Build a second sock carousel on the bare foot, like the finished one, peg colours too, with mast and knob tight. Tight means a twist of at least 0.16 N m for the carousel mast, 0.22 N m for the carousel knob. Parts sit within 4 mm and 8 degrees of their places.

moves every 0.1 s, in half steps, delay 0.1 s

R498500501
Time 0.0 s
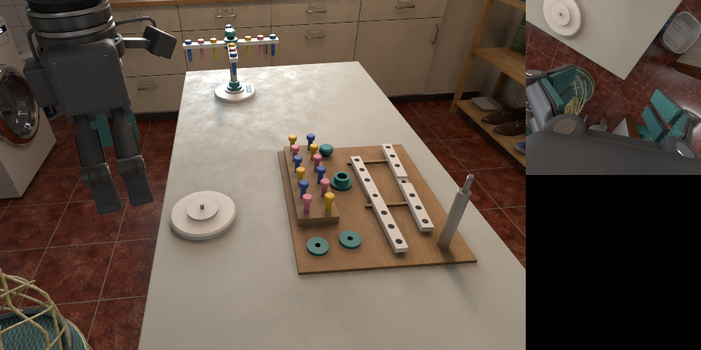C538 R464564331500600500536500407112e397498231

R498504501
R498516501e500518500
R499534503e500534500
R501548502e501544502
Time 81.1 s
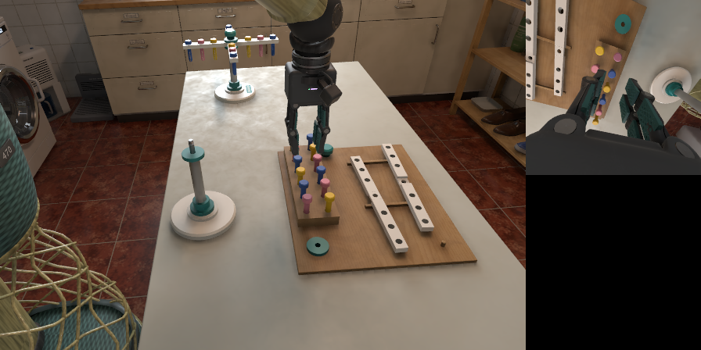C538 R527602402499600500400499491036e460488322

R598540510501506497500e548566535
R598540510501506497500e547570537
R598542510e544572539
R598542510499504498500e543580542
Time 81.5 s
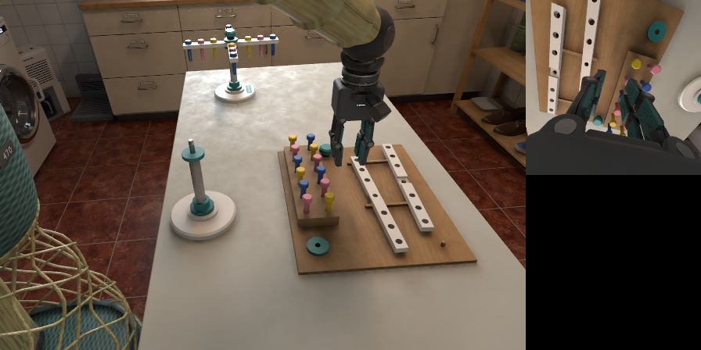C538 R549611403499600500400499495036e471504330

R596542509499504498500
R591544509501504497500
R584546509
R570544508501502497500
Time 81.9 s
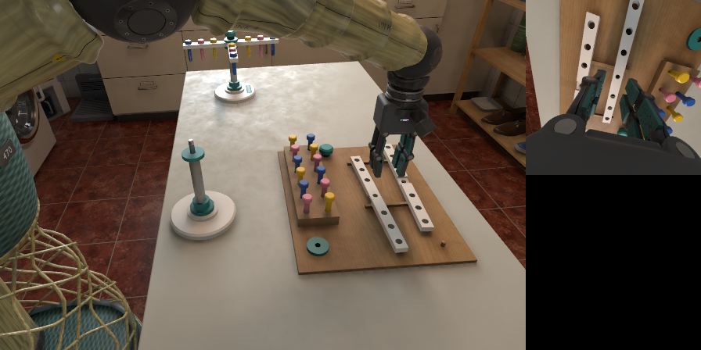C538 R569620405499600500400499498036e479523340

R557542506
R540536505e517562525
R526530505
R515520503
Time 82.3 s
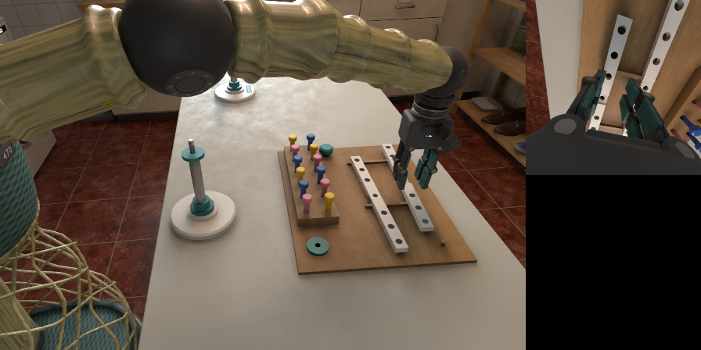C538 R580629406499600500400499498036e483537347

R507512500499500498500
R503508501
hold
hold
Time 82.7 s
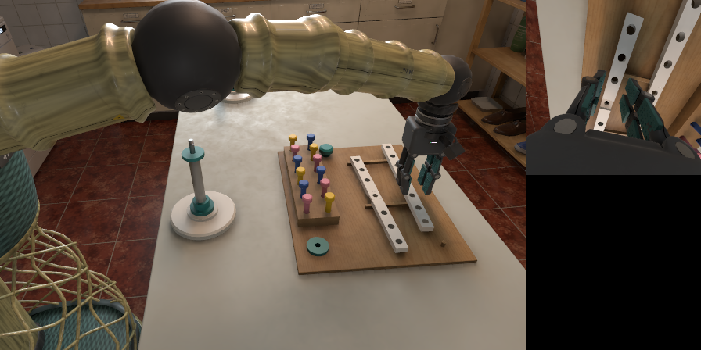C538 R582631406500600500400500498036e483539348

hold
hold
hold
R498510501
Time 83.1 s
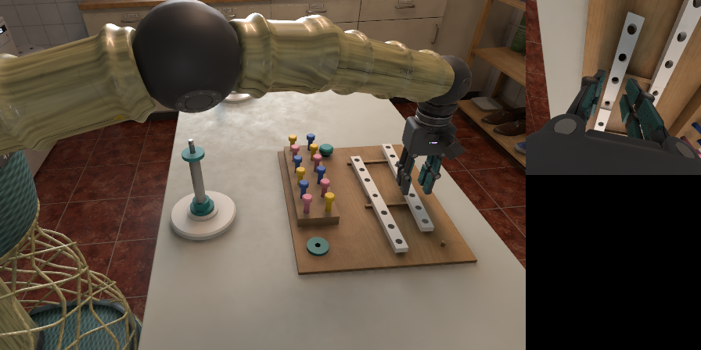C538 R582631407500600500400500498036e483539348

R497520502
R498524504
R499520503
R498512501
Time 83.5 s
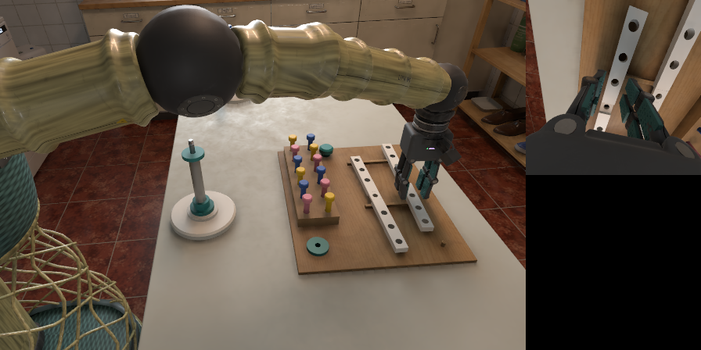C538 R582636407500600500400500498036e483541349

hold
R500500500
R500500500500500500464
hold
hold
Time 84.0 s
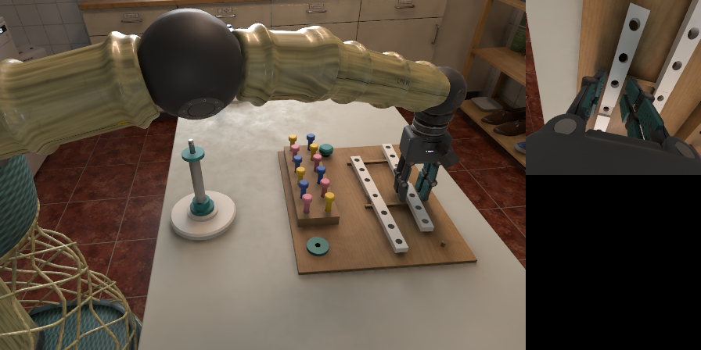C538 R582637407500600500400500498026e483542349

hold
hold
R500500500
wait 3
R498480501
R498458501
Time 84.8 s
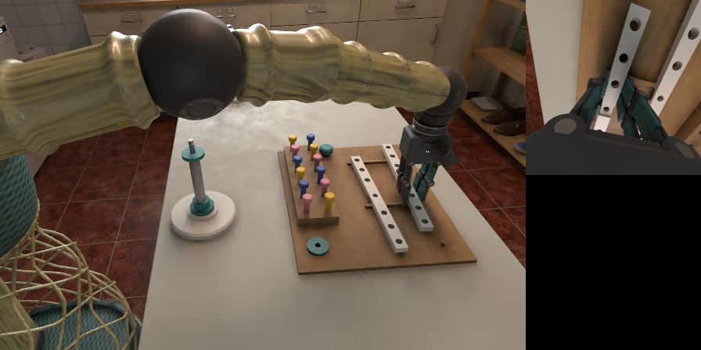C538 R582636407500600500400500498024e483541348

R500434500
R497422499e492462491
R487426498e492454482
R476436495
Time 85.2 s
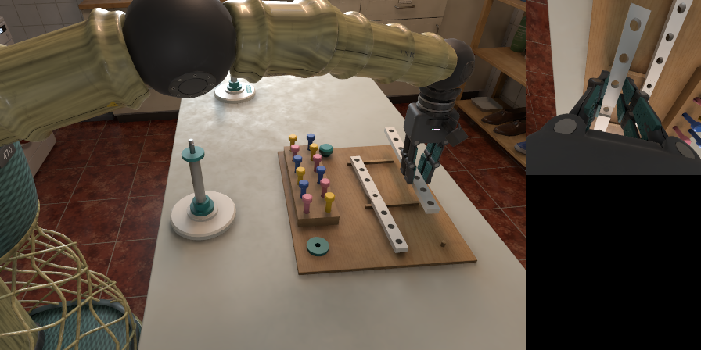C538 R581621407500600500400500498024e481532346

R453438490500498500500
R428438488
R415438485501498502500e463402441
R411442482501498502500e460410440
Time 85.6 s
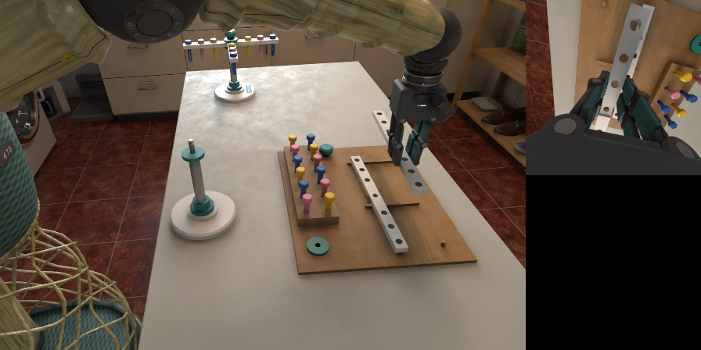C538 R569609405501600500400501497024e477517340

R413446481501498502500e457416446
R412446484501498502500e455422450
R408444484499496503500e451426452
R409446483e451430455
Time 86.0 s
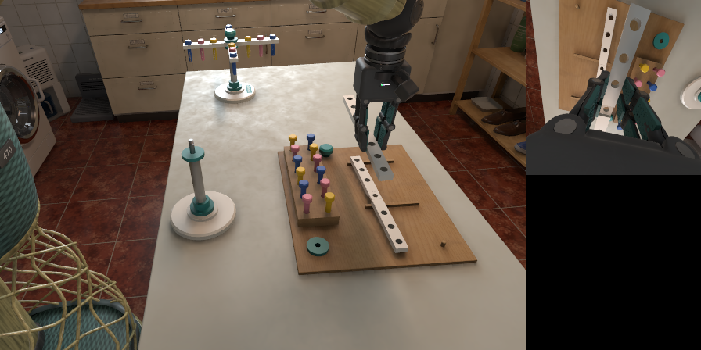C538 R550597401501600500400501495024e467498327

R407452483499498503500e449434456
R407456483501498502500e447440457
R404462482501498502500e445444458
R401470481499498503500e448450458
